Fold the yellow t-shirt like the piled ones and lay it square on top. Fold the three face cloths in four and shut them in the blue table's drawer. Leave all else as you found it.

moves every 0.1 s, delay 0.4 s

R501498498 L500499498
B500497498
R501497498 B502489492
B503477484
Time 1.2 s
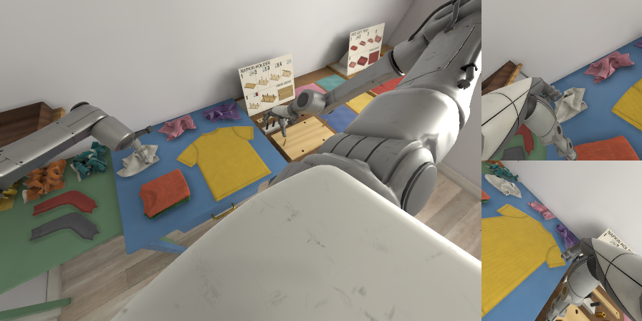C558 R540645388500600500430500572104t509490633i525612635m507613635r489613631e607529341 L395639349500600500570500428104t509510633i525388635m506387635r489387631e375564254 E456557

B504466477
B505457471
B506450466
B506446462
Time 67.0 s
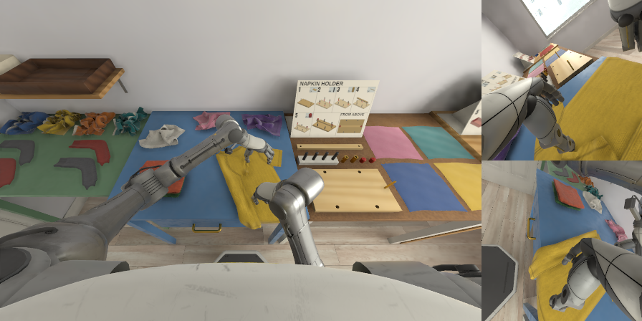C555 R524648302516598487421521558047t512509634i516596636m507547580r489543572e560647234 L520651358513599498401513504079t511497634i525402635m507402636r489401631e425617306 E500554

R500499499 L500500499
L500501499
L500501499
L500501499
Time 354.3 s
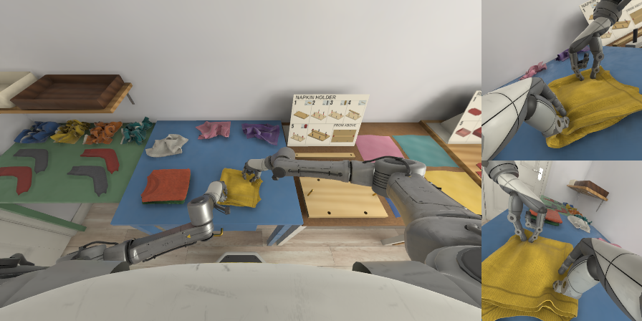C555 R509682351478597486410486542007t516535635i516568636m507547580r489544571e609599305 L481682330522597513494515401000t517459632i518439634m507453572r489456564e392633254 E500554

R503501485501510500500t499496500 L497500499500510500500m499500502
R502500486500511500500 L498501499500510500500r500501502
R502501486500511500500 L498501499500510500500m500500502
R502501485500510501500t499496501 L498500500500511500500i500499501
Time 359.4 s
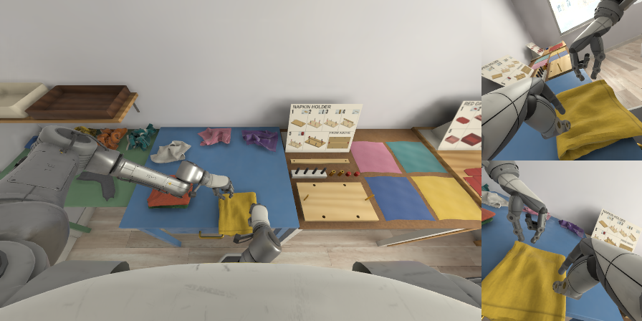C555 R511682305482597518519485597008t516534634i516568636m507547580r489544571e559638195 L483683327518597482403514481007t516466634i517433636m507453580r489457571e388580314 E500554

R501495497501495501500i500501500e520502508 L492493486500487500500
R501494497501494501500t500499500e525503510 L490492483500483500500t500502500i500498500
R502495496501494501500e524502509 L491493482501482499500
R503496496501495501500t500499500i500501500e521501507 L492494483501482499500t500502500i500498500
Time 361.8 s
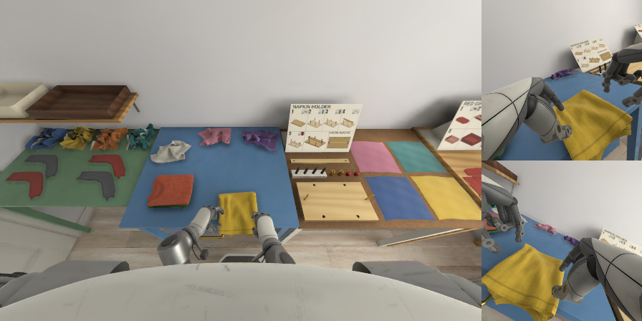C555 R514679296479592533499466594020t514525634i517576636m507547580r489544571e574632185 L478677300543588521485529406021t514475634i517423635m507453580r489457571e391628207 E500554

R503511481512499500500t499496500i500504500e546500515 L504515475513502500500t499503500i500497500e634474460
R504508486511499501500e543502519 L503511481512500499500e585481485
R502504495e523502512 L502505493507499499500i500498500e518493496
Lt500501500e477502498
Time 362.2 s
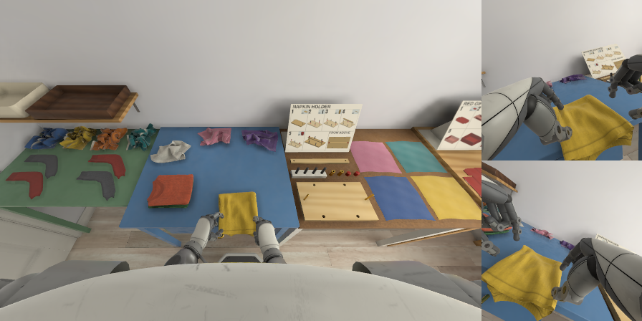C554 R515680292480587544500455589024t514523634i516579636m507547580r489544571e571627177 L480677295545582537501541409025t514478634i516421636m507453580r489457571e420626179 E500554

Le468504499
L498499500500501500500e473502499
Le479502500
L502499501e483501500
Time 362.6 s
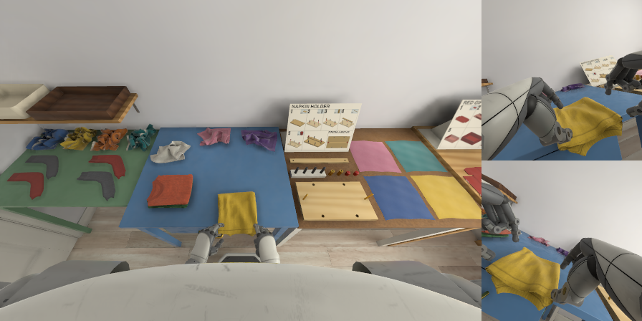C554 R514683287479580556500443582030t513519634i516583636m507547580r489544571e582627182 L479681287545575549500555416029t513481634i516418636m507453580r489457571e453619169 E500554

Le485501500
Le487500500
Le489500500
Le492499500
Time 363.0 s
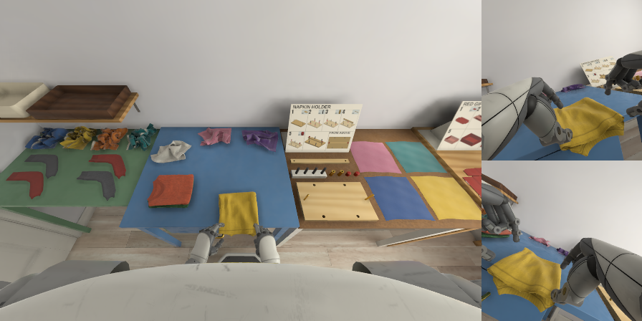C554 R515683287479581555500443582030t513519634i516583636m507547580r489544571e585627183 L480681287546574549500555416030t513481634i516418636m507453580r489457571e444620168 E500554

R500500499501500500500 L500501499500500500500t500501500i500499500e492499500
R501505494505500500500t500498500i500502500 L502507493506500500500t500502500i500498500e487500501
R501511487511500500500t500499500i500500499 L503514486513500499500t500501500i500499500e482503504
R501516486514500500500t499497500i500503500 L503519485516500499500t500504500i500496500
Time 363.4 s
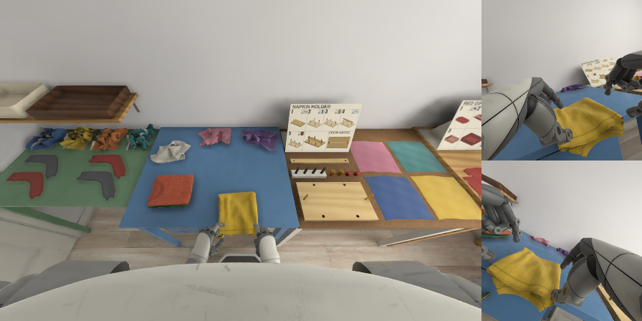C554 R515683287479581555500443582030t513519634i516583636m507547580r489544571e585627182 L480681287546575549500555416030t513481634i516418636m507453580r489457571e438620168 E500554

R500518488514500500500t500499500i500501500 L503522487515501499500t500501500i500499500
R500524491512500500500t499496500i500504500 L503527490513501500500t499504500i500496500
R499531493511499500500t500499500i500501500 L503532492511501500500t500501500i500499500
R500534495509499500500t499496500i500504500 L504534495510500500500t499504500i500496500
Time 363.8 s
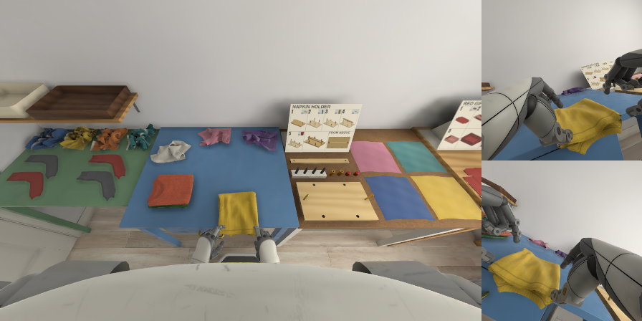C554 R516685284479576562500437578032t513518634i516584636m507547580r489544571e589628186 L481684285546569555500562422032t513482634i516416636m507453580r489457571e432620169 E500554

R500534497508500500500t499495500i500505500 L504532498509500500500t499504500i500496500
R499522499505500500500t499496500i500504500 L502520500
L500508500501501500500
R500501500
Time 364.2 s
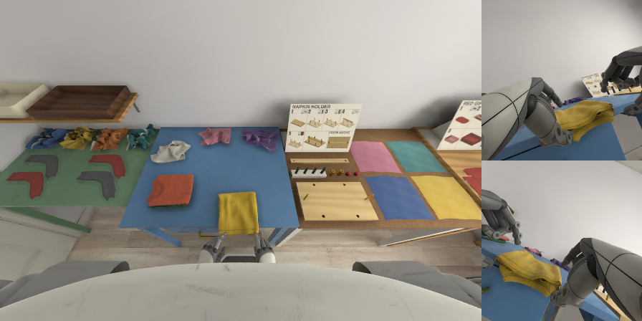C554 R516694280479562575500423564036t513515634i516587635m507547580r489544571e590633196 L482695280547557568500577436037t513485634i516413636m507453580r489457571e428626177 E500554

L500500500500500500500
L500499500
hold
R500500501
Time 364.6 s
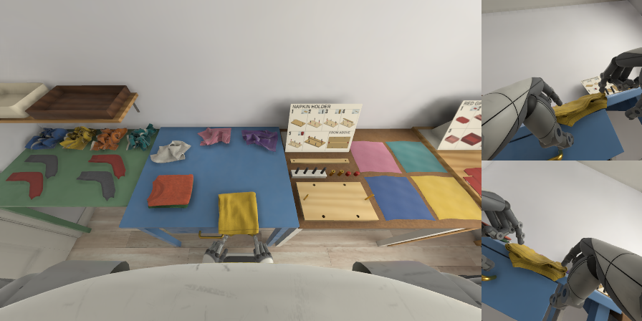C555 R515703279478555580500418557042t512511634i516591635m507547580r489544571e584638203 L483703279547550573500582443042t512489634i516409636m507453580r489457571e430632185 E500554

R500500502 L500501501
R500500502 L501502502
R500500502 L501501503
hold
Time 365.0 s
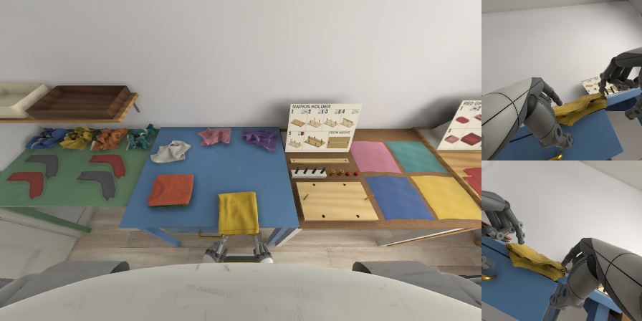C554 R515703279478556580500418557042t512511634i516591635m507547580r489544571e585637203 L483703279547550573500582443042t512489634i516409636m507453580r489457571e430632186 E500554

hold
hold
R499501507 L501501506
R499502513 L501502512
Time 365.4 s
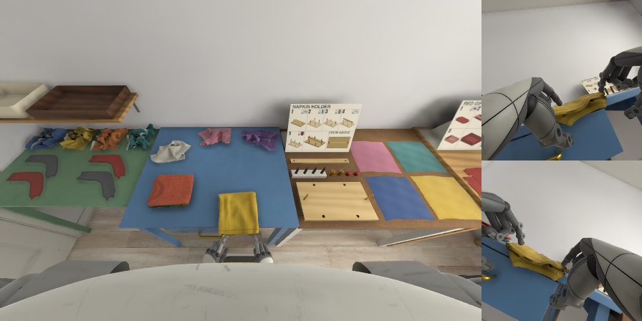C554 R516703280479556580500418557042t512511634i516591635m507547580r489544571e585638203 L484704280547550573500582443042t512489634i516409636m507453580r489457571e430633186 E500554

R499503516 L502502516
R499503516 L502502516
R498502516 L502502515
R498502516 L501502515
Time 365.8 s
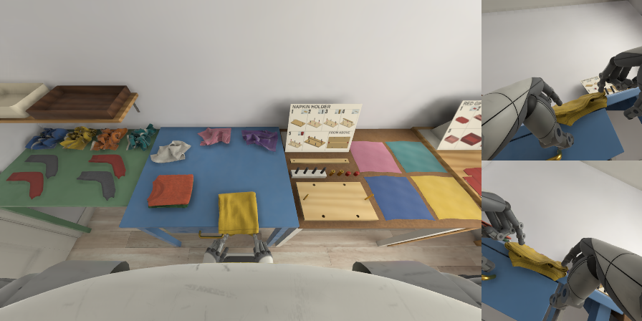C554 R515704282478556580500418557042t512511634i516591635m507547580r489544571e584638204 L484704282547550573500582443042t512489634i516409636m507453580r489457571e430633187 E500554

R499502516 L500501515
R499501516 L500501515
R499500515 L500500516
R500500516 L500500516
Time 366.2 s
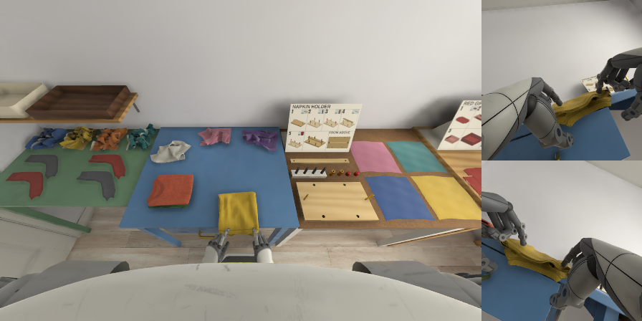C554 R515705288478556580500418557042t512511634i516591635m507547580r489544571e584640208 L485705288547550573500582443042t512489634i516409636m507453580r489457571e431635191 E500554

R500500516 L500500515
R500499515 L500499515i500501500
R500497513500501500500t500503500i500496500m500500499 L500497514t500496500i500504500
R500495510t500500499i500499500m500499500 L500495511t500499500i500501500
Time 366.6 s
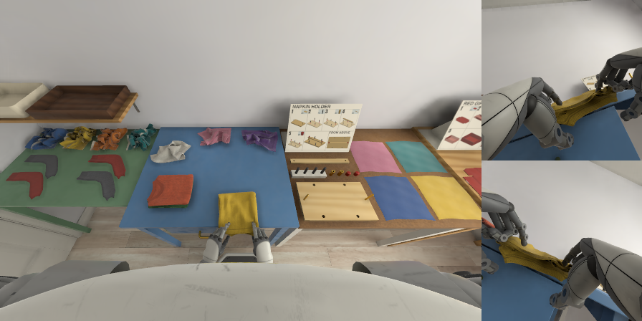C554 R515705295478556580500418557042t512511634i516591635m507547580r489544571e583641212 L485705295547550573500582443042t512489634i516409636m507453580r489457571e432638195 E500554

R500491504t500501500i500498500 L500491505i500502500
R500487500t500507500i501493500m500500499r500500499 L500488500t500494499i500508499m500500499r500500499
R500490498t501508500m500500497r500500497 L500491498t500498500i500504500m500500501r500499500
Rt500507500m500500496 Lt500493499i500508499m500500498r500500498
